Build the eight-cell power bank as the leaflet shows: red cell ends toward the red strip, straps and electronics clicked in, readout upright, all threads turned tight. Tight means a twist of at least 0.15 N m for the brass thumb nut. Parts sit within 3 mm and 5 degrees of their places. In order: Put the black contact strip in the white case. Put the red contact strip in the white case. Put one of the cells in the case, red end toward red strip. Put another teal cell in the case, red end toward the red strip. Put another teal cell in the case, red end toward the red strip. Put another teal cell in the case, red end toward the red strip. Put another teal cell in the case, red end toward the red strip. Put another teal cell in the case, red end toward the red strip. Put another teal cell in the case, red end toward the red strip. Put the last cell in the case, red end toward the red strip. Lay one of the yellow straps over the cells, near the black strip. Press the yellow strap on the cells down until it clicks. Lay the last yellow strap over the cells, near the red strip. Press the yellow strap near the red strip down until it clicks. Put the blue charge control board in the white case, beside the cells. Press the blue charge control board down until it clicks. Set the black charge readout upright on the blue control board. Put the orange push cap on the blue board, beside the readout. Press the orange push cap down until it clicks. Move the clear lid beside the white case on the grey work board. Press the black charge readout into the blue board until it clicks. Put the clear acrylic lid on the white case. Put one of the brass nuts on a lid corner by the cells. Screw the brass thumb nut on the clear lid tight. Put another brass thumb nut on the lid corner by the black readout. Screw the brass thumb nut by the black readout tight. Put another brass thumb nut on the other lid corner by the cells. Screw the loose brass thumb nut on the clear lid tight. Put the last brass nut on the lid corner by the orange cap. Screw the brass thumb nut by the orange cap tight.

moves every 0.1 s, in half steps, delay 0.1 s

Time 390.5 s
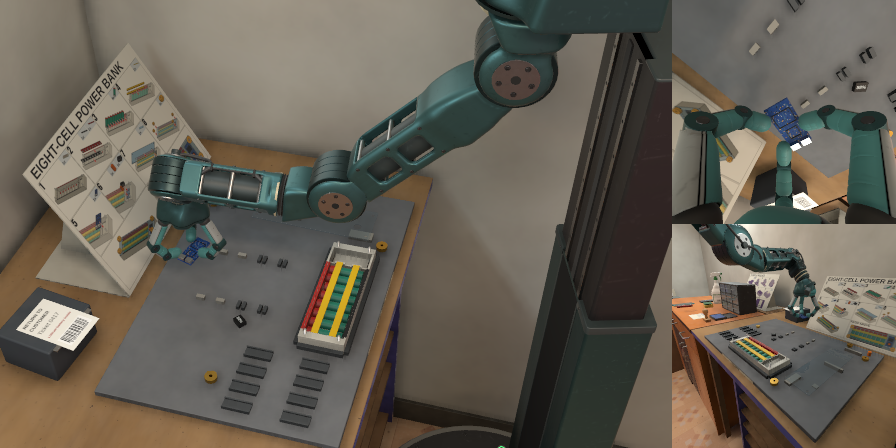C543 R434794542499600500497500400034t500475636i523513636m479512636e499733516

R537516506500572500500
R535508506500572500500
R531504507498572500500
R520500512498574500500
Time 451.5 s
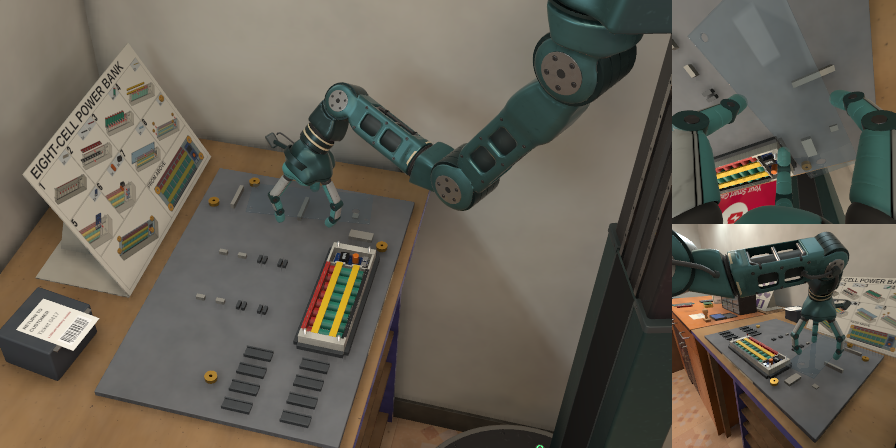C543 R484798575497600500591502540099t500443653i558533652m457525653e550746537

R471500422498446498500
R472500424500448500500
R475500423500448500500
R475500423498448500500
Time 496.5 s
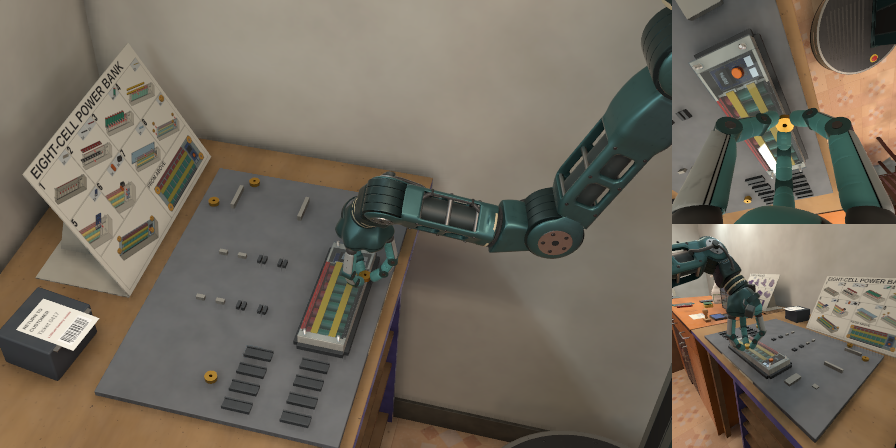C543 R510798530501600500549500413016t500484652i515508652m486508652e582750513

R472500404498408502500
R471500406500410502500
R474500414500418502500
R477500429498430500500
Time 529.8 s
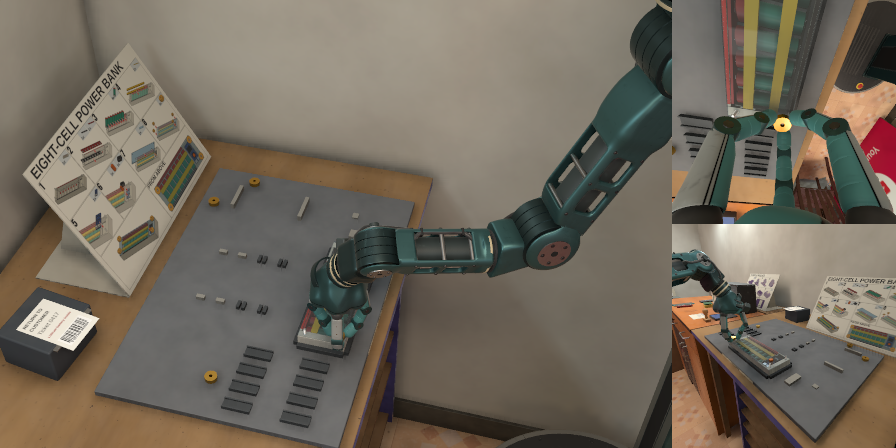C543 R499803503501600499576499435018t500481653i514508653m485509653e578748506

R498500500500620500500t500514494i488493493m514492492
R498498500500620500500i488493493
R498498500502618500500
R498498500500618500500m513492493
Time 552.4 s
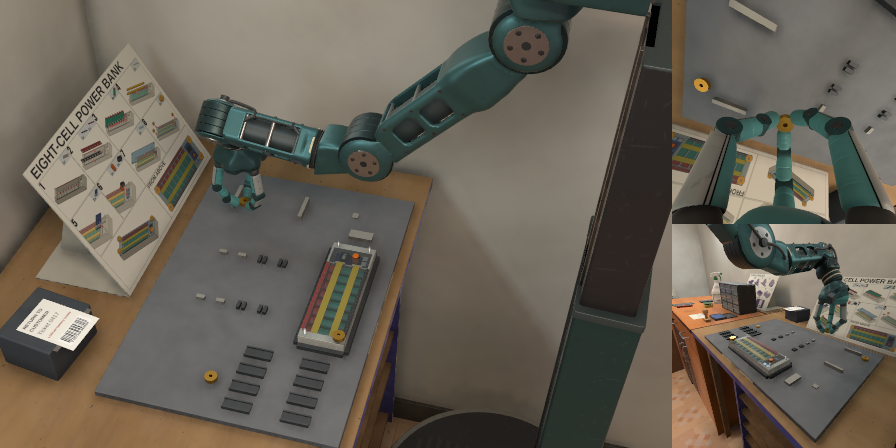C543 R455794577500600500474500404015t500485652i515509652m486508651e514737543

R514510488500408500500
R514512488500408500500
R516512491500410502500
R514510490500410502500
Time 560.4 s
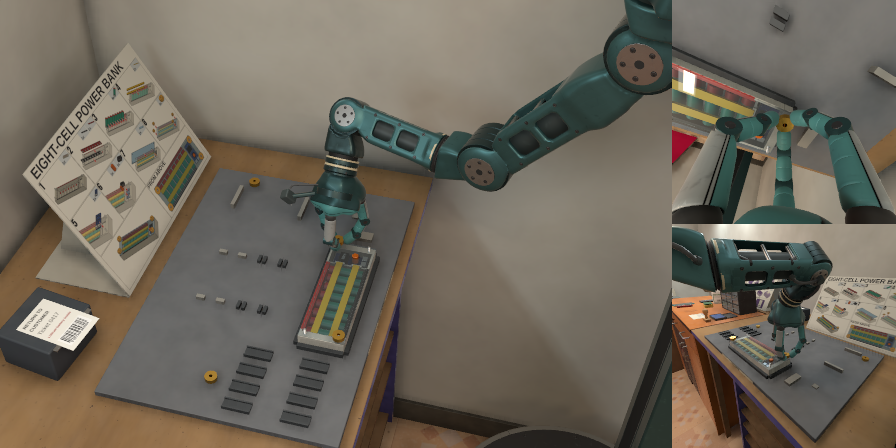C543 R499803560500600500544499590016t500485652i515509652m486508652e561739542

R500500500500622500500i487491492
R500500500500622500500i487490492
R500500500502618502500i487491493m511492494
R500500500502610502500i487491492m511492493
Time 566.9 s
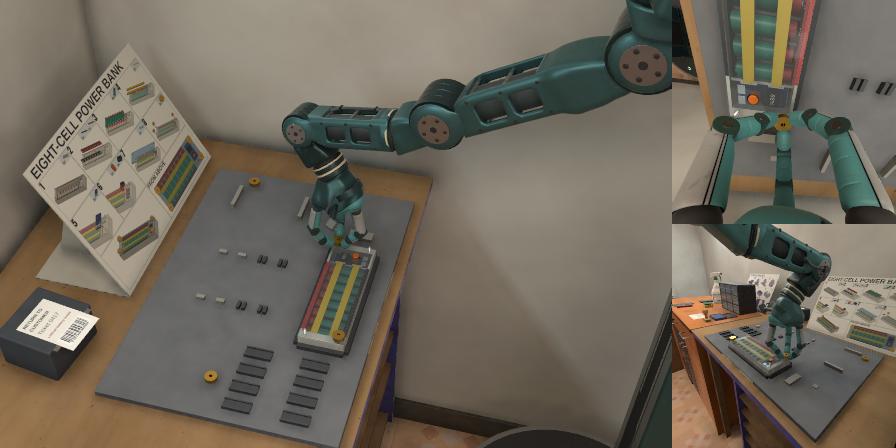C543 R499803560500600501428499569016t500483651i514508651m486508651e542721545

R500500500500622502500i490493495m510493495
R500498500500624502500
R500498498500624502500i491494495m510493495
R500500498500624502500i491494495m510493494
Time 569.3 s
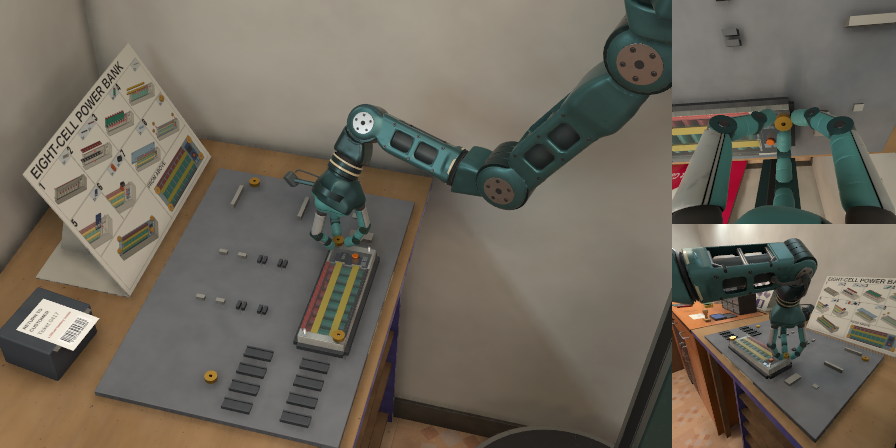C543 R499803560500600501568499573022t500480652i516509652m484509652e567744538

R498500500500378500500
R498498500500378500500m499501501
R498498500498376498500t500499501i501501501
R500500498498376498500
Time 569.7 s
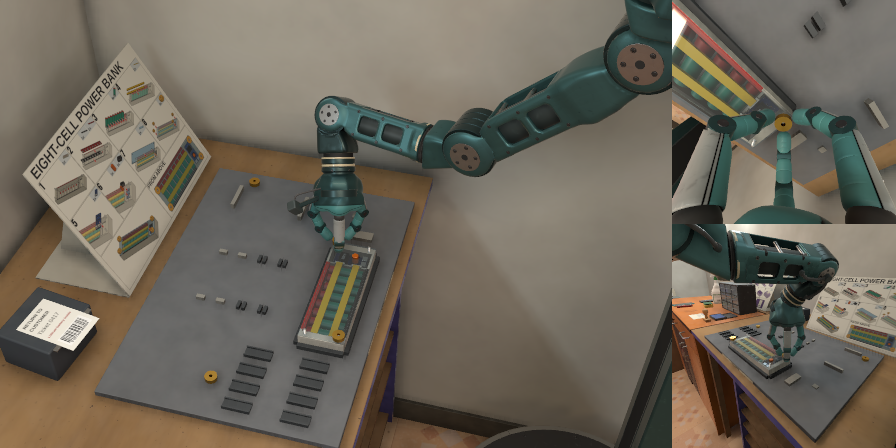C543 R499803561499600501487499599025t500479652i518510652m482510652e553732545

R500498498500378500500
R501500496500378500500
R501500496500376500500
R500498498500376500500
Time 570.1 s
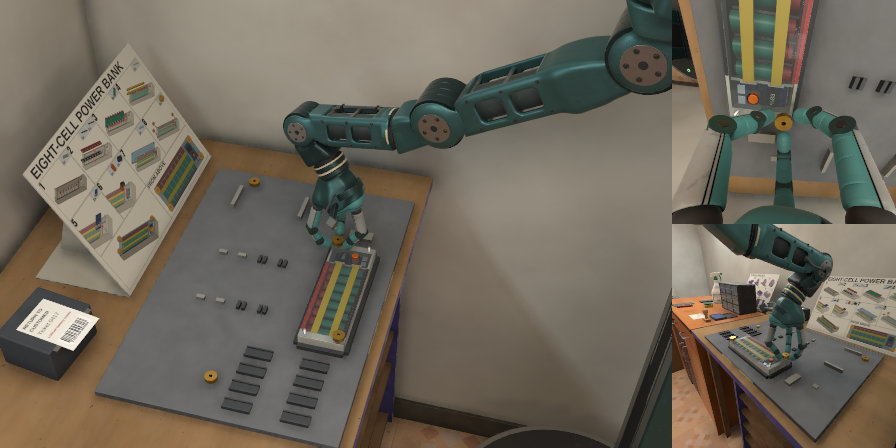C543 R499803560499600500415499552027t500478653i519511653m481511653e539718545

R502500498500378498500
R502500498502376498500
R502502498502376500500
R502502498502378500500
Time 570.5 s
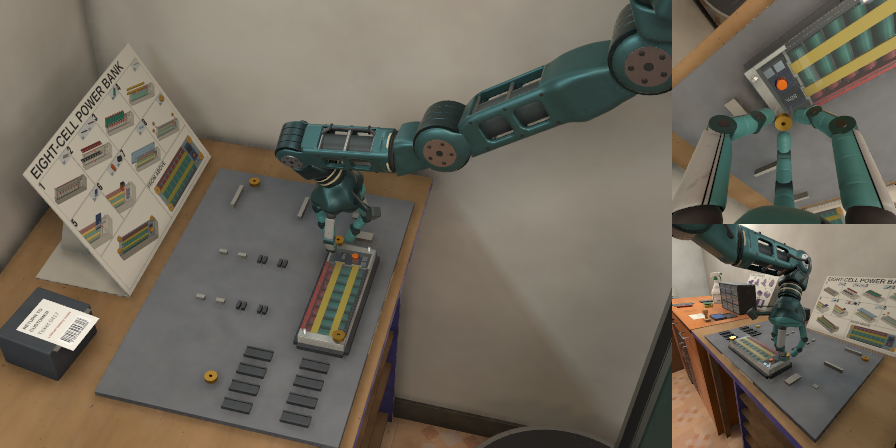C543 R499802560500600500406500467027t500478653i519511653m481511653e543727535

R502500500500378500500
R502500500500376500500
R502500500500376500500
R502502500502378500500
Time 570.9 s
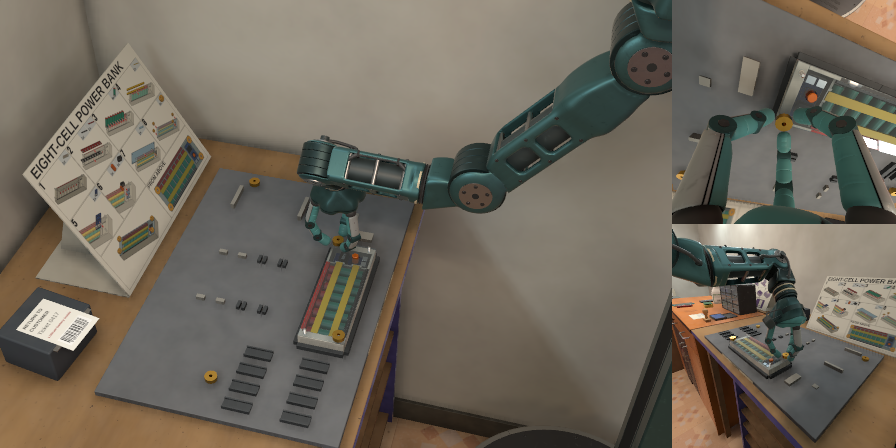C543 R499802560500600499466499406027t500478653i519511653m481511653e557741528

R502502500502378500500
R502500500500380500500
R502500500500384502500
R500500502500408502500
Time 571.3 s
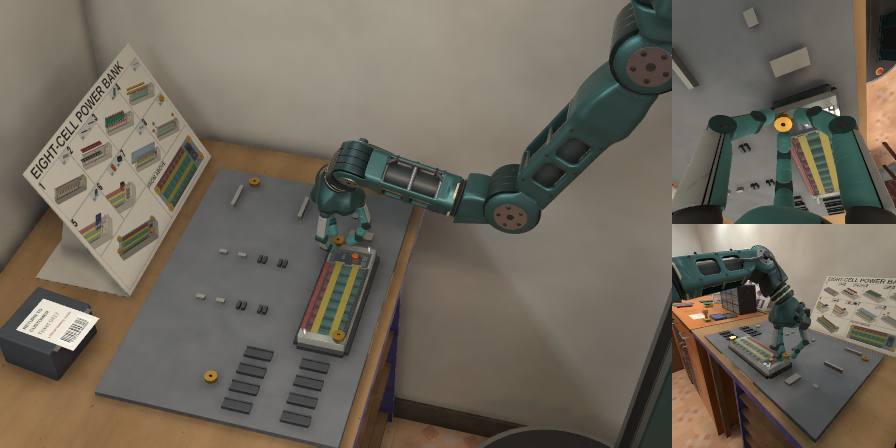C543 R499803560501600500551499414027t500478653i519511653m481511653e571748526

R500500502502452502500
hold
R500500500500498500500
hold
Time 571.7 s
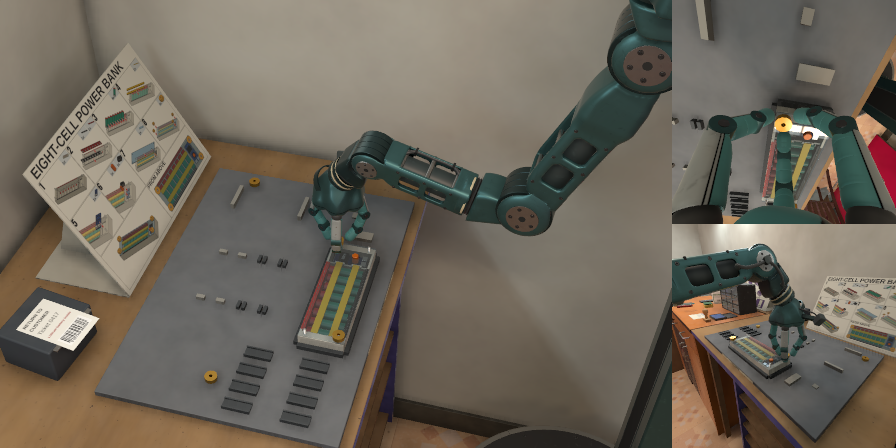C543 R499802560500600500582501443027t500478653i519511653m481511653e575750526

hold
R500500500500502500500t500506500i495497500m504497500
R500500500500506500500
R500500500500514500500t500506500i495497500m505497500
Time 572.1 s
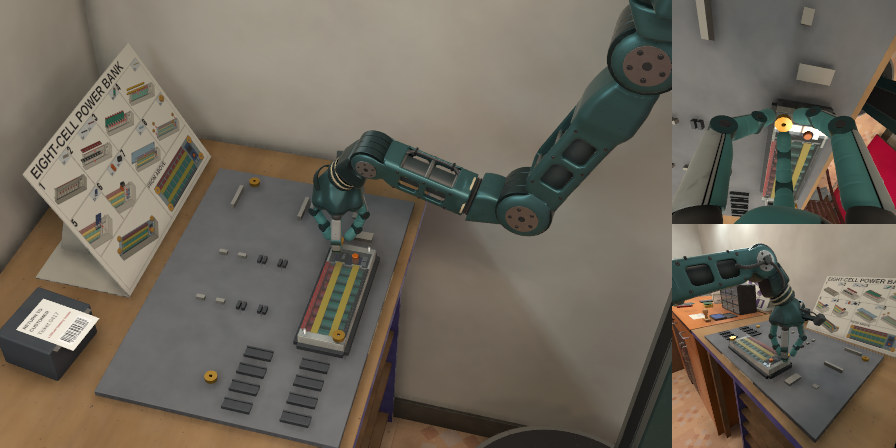C543 R499802560500600500582500442023t500481653i517510653m483510653e575750526

R500500500500526500500t500501500i495497500m505497500
R500502498498560500500t500504498i495497498m504498498
R500502498498596500500t500508496i490494494m509495494
R500502500500616498500t500513494i486492491m513492492
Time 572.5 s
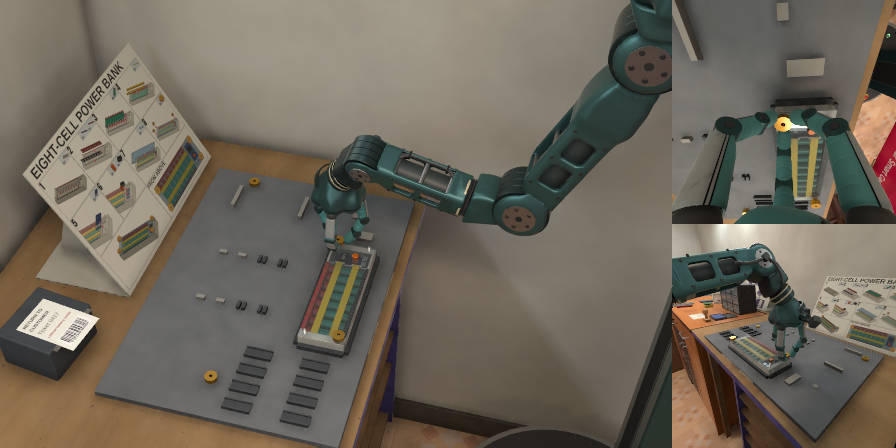C543 R499803560500600499559500420017t500482653i514508653m485508653e573749526

R498500500500620498500m513492492
R498498500502624500500i488493493
R498498502502624500500
R500498502500624500500
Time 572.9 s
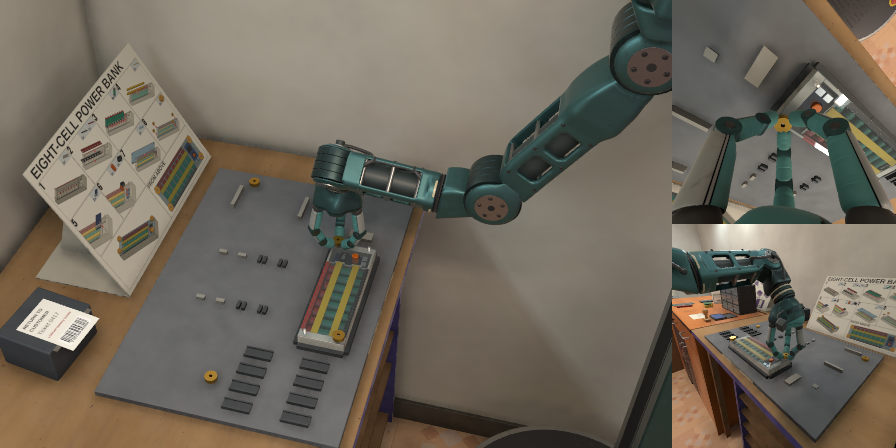C543 R499803560499600500477500403016t500483653i513508652m486508652e561744526

R500498502498622500500
R500498502498622500500
R500498502498622500500
R500498502498624500500
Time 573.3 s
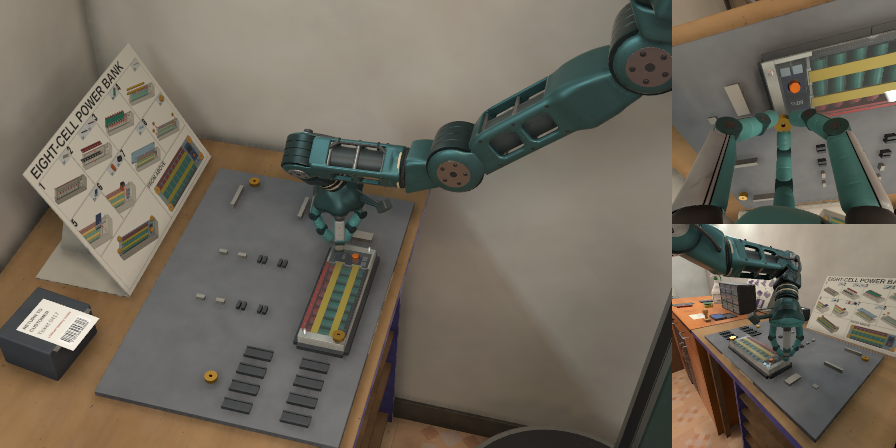C543 R499803560499600500410500456016t500484653i514508652m486508652e546731532

R500498502498624500500
R502498502498626500500
R500498502500626502500
R500498502500624502500
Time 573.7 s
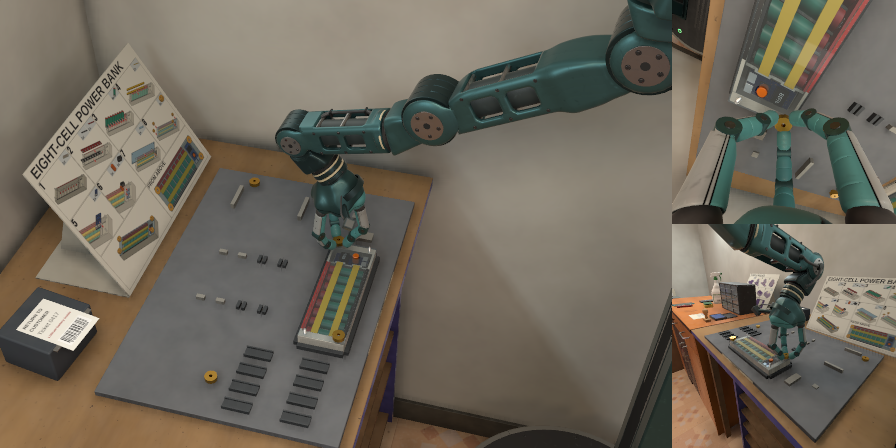C543 R499803560501600501409500542016t500484653i514508652m486508652e537716543

R500498500497624504500i487492492m512492493
R500498500497624504500m512492493
R500498500499624504500m512492493
R500498500499624504500i488492493m512492494
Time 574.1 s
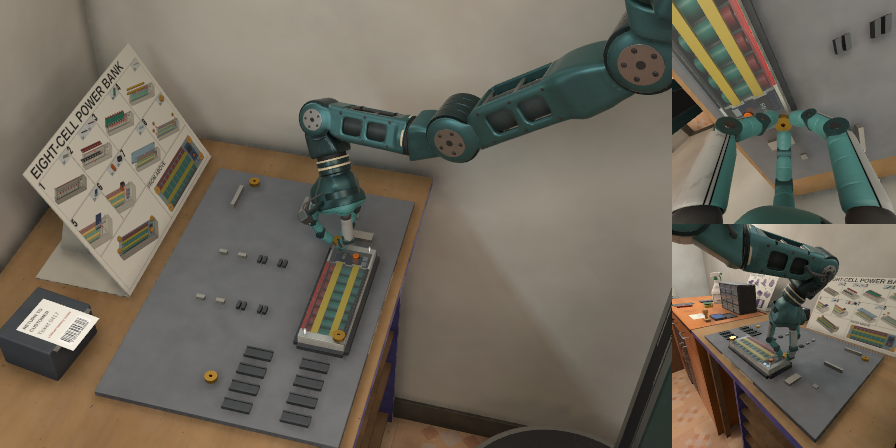C543 R499803560501600501474499597016t500483653i514508652m486508652e548728546

R500498500499626504500i488492493m511492494
R500498500499626504500i488492493m511492493
R500498498499624504500i488492493m511492493
R500498498499626504500i488492493m511492493
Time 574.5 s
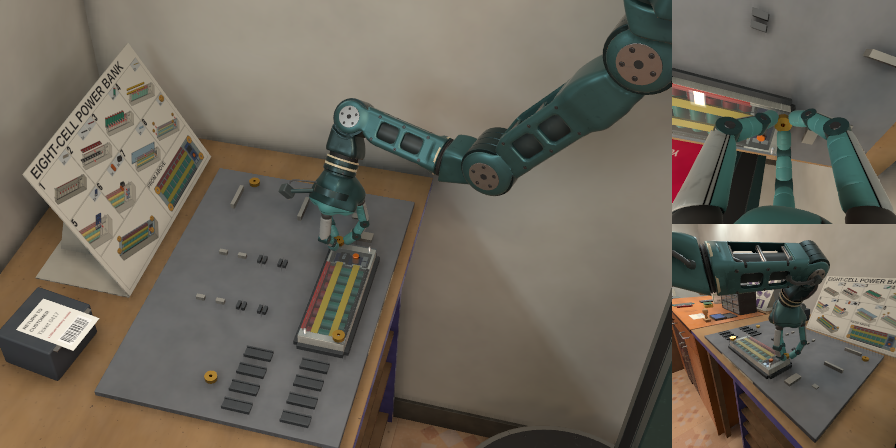C543 R499803560502600501559499581015t500483653i514508652m486508652e563741541

R500498498501626504500t500512494i488492493m511492494
R500498498502620502500i488492493m511492494
R498498498502614502500i488492493m511492494
R498496500501580504500i489492493m511492494
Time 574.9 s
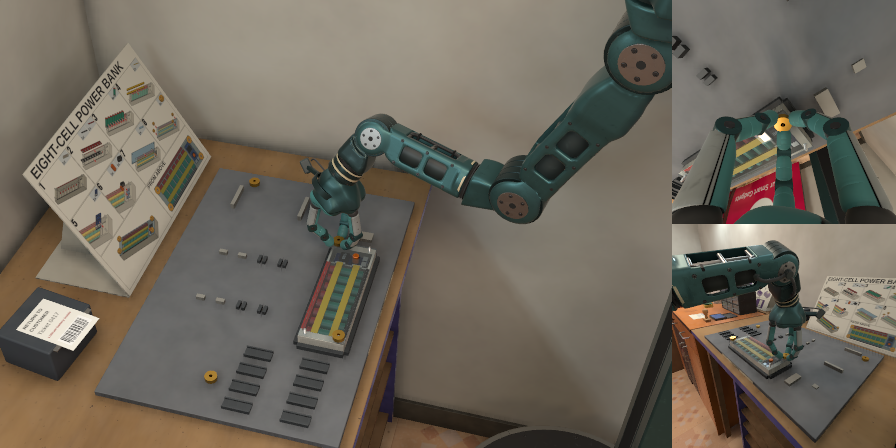C543 R499803560502600499600498507015t500483653i513508652m486508652e574749532

R498496500503538505500i489492493m511491494
Ri489491493m511491493
Ri489491493m511491493
Ri488491493m511491493
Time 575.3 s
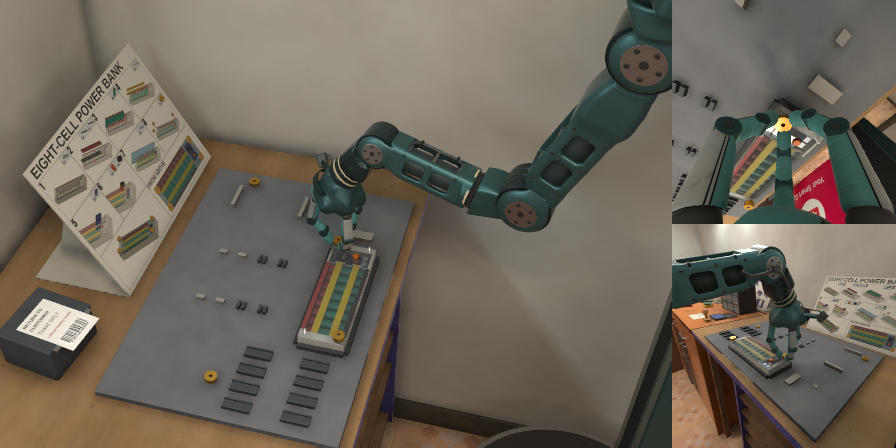C543 R499803560500600500598500481016t500483652i514508652m486508652e576750529

Ri489491493m511491493
R496496499i489491493m511491493
R496494499i489491493m511491493
Ri489491493m511491493
Ri488491493m511491493
Ri489491493m511491493
Ri489491493m511491493
R496496499500496502500t500508497i492494496m507494496
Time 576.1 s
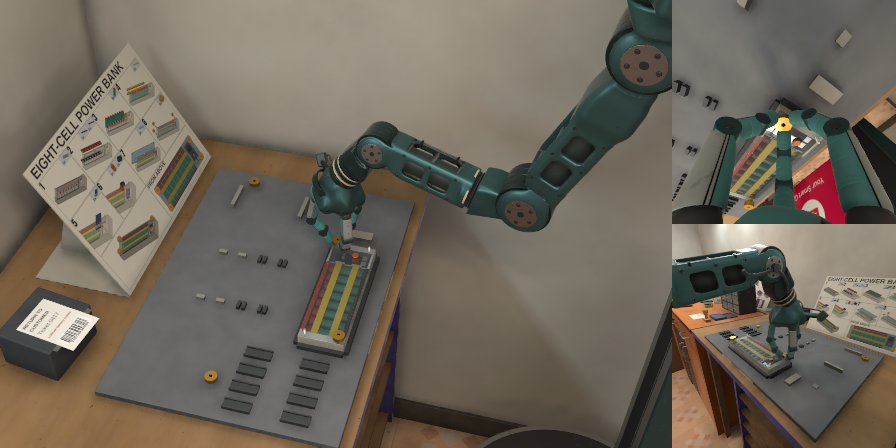C543 R499803560500600500598500481016t500483652i514508652m486508652e576750529

R496496499500486502500t500502499i498498499m502498499
R498496500500466500500t500499500i501500500m499500500
R498498500500430500500t500498500m499501500
R498498500500398500500t500498500i501501500m499501500
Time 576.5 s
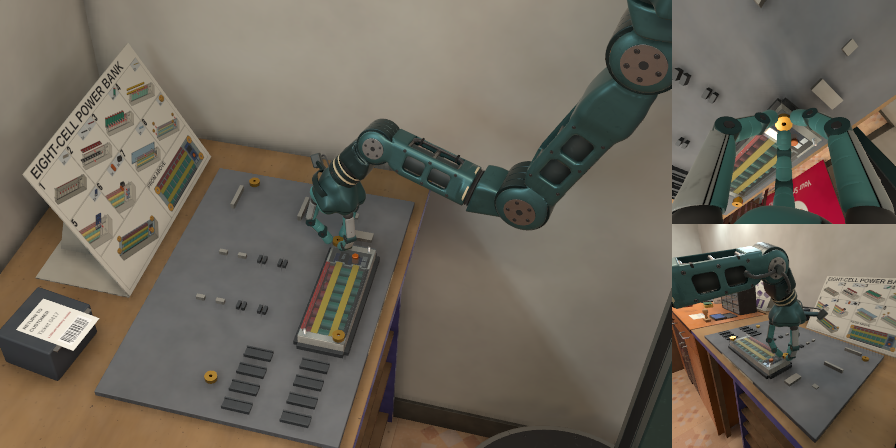C543 R499802560500600501600500499019t500482653i516509653m485509653e575750529

R500500500498384500500t500497500i502501500m498501500
R500500502498378500500t500497499i503502499m497502499
R500500502500376500500t500498500
R498500502500376500500m498501500
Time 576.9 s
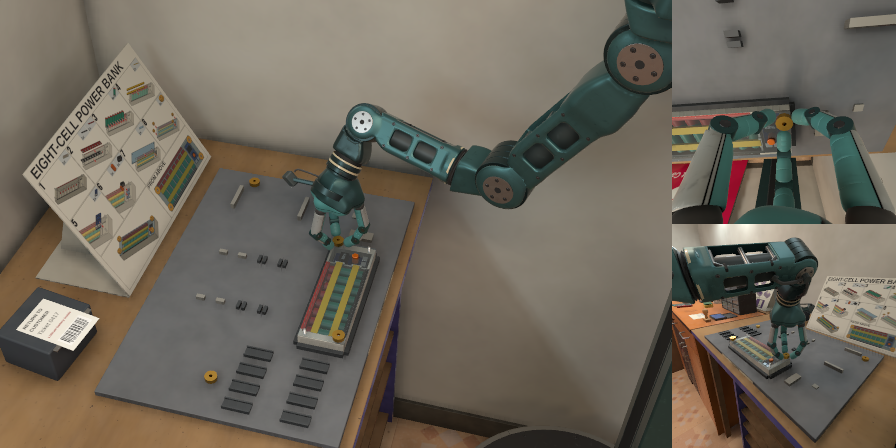C543 R499802560500600500568500573024t500479652i518510652m483510652e568745537

R498500500500378500500t500499500
R500500500500378500500
R500500500500378498500
R498498500498378498500
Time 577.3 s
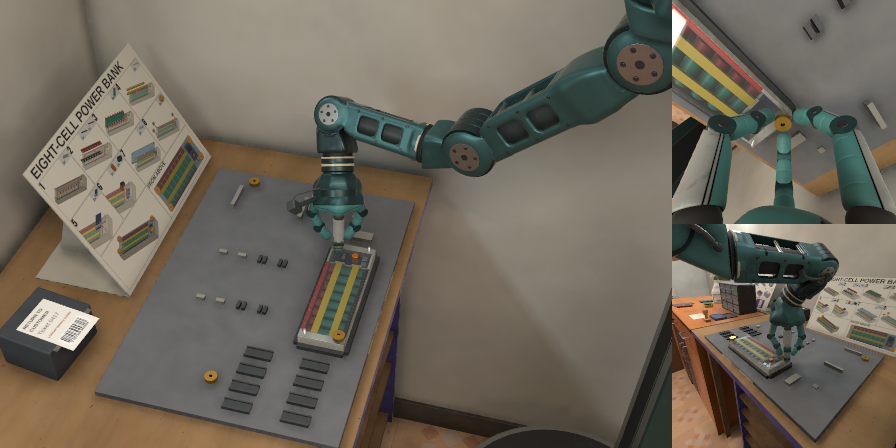C543 R499802560499600501486499599027t500478652i519511652m481511652e555734544

R498498498498378498500
R501498496500376500500
R503500496500376500500
R503500496500378500500
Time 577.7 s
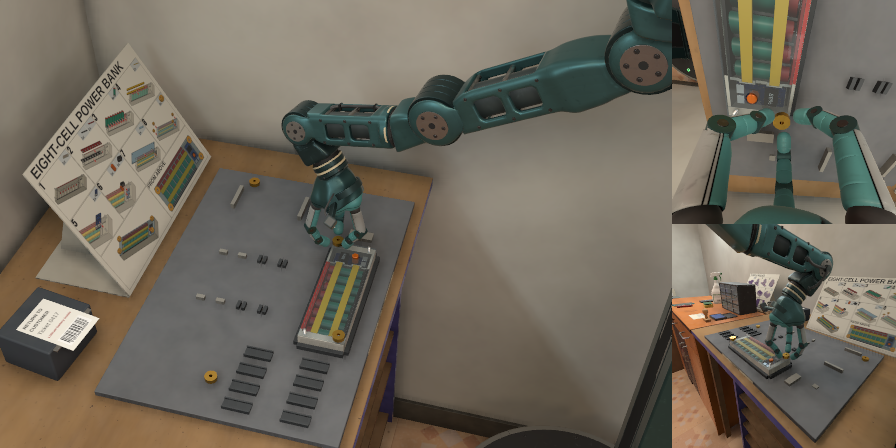C543 R498802560499600500414499552027t500478652i519511652m481511652e540719545

R500500498500378498500
R502502498502378498500
R500500498502376500500
R502502498500376500500
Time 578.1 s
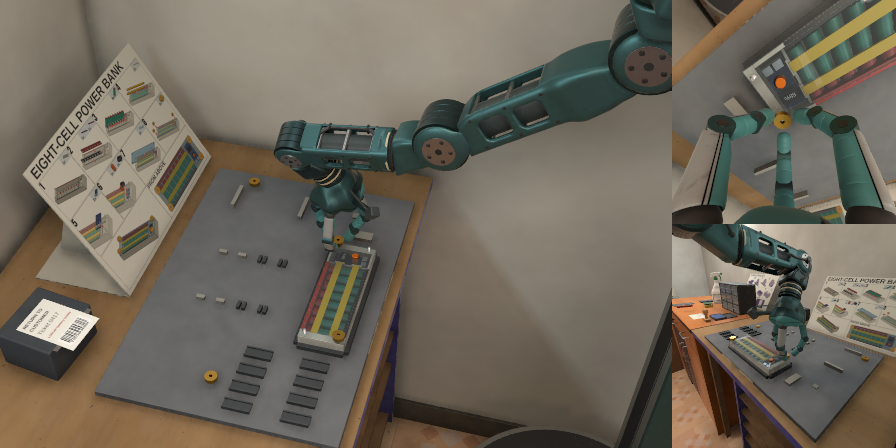C543 R498802560500600500406500467027t500478652i519511652m481511652e541724536

R502500500500378500500
R504500501502378500500
R504500499502378500500
R502502498502378500500
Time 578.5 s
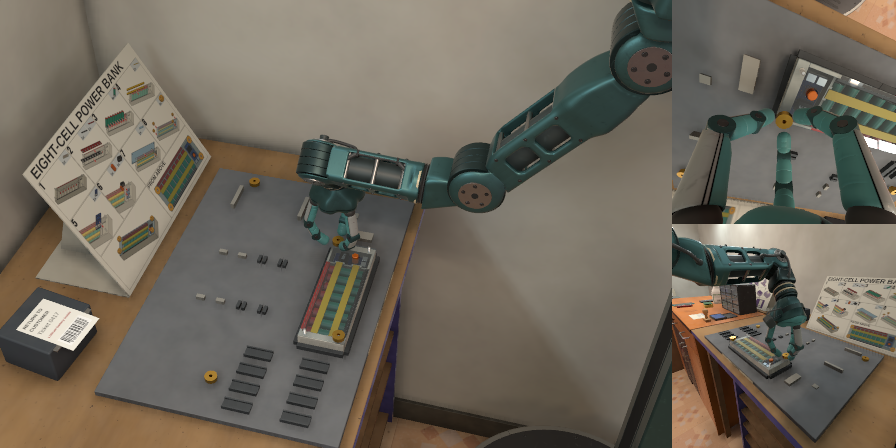C543 R498802560500600500466500406027t500478652i519511652m481511652e555739528

R502502500500376500500
R502500500500378500500
R500500500500382500500
R500500502502390502500
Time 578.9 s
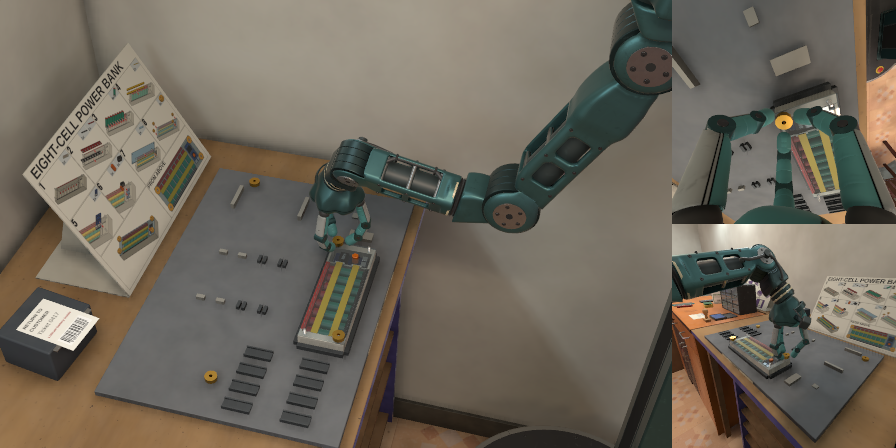C543 R499802560501600499551499414027t500478652i519511652m481511652e569748526

R499500504502430502500
R500500502502472502500
R500500500500494500500
hold
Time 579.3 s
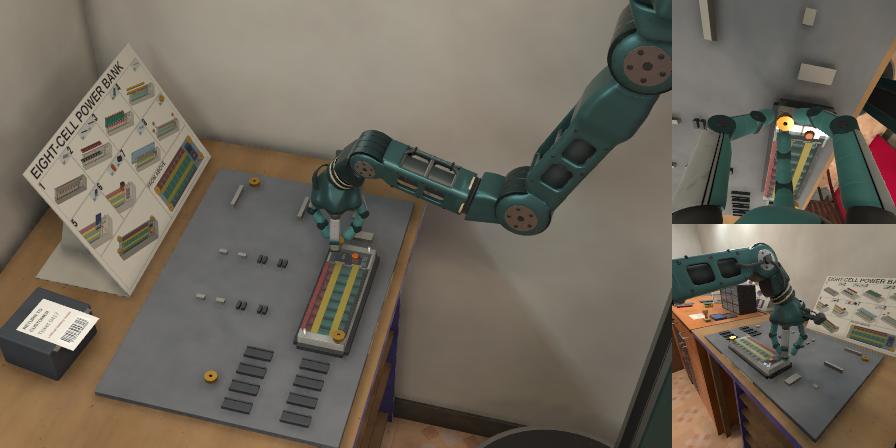C543 R498802560499600501582501443027t500478652i519511652m481511652e575750526

hold
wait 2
R502502500
R504504501
hold
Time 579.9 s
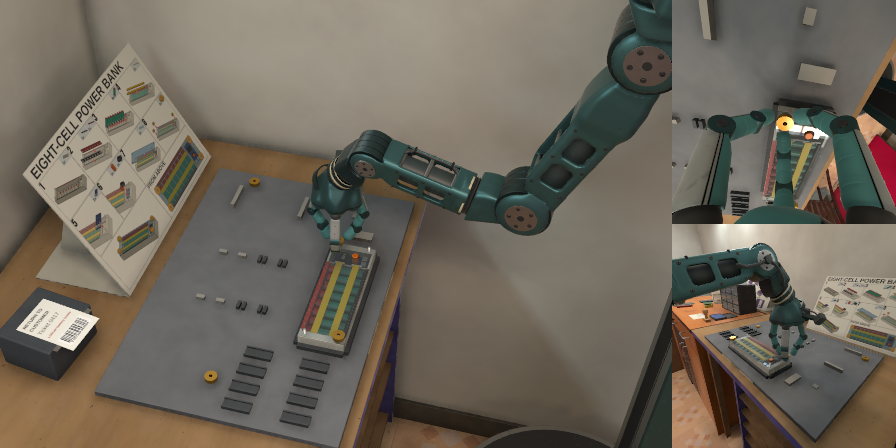C543 R499802560500600500582500443027t500478652i519511652m481511652e575750526

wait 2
R500500500500502500500t500504500i497498500m504498500
R500500500500506500500t500510500i492495500m509495500
R500500500500512500500t500502499i497499499m503498498
R500500500500526500500t500505498i493496497m508496496
